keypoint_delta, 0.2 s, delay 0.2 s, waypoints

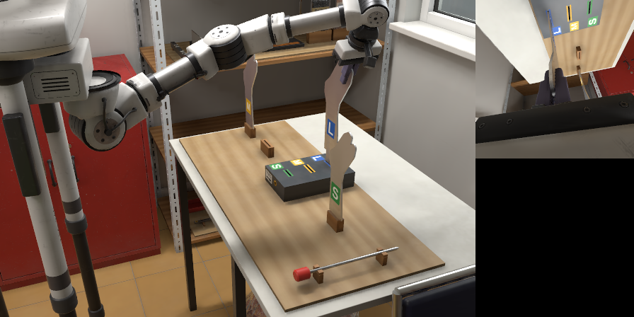R 280 477 1348, -15 90 41, -94 0 -34, 4. Base. Camera 827, -1 47 88, 100 3 0

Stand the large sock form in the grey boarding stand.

R501509500493501497502500499 B500500500
